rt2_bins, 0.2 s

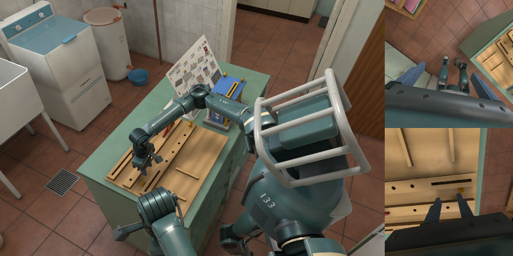R 500 -286 95, -1 0 -100, 40 92 0, 38. L 391 145 400, 0 0 -100, 0 -100 0, 110. Base. Camera 331 391 1108, -3 -66 -75, -100 5 -1

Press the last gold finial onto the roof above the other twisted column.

0 140 141 119 128 127 113 168 128 128 128 128 128 128 0 128 128 128
